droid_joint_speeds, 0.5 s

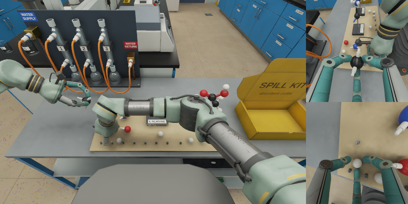R joints 67 -9 -91 79 -145 87 -4, 429 216 791, 11 27 -96, -35 -89 -29, 34, tips 0 -25 147, 21 12 147, -21 12 147. L joints 64 67 -67 94 -78 75 -154, 498 281 949, 14 -74 -66, -87 -41 28, 28, tips 0 22 145, 19 -11 146, -19 -11 145. Torso joints 352. Base. Head 0 48. Camera 105 4 1384, 66 0 -75, 0 -100 0

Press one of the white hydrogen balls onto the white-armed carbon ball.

[0.00, 0.00, 0.00, -0.01, 0.00, 0.00, 0.00, 0.84, 0.000, 0.012, -0.001, -0.011, -0.005, -0.001, 0.011, -0.004, 0.000, 0.00, 0.00, 0.00, 0.00, 0.00, 0.00, 0.00, 0.91, 0.000, -0.004, -0.002, -0.002, 0.002, -0.002, 0.004, 0.002, -0.004, 0.000, 0.000, 0.000, 0.000, 0.00, 0.00]
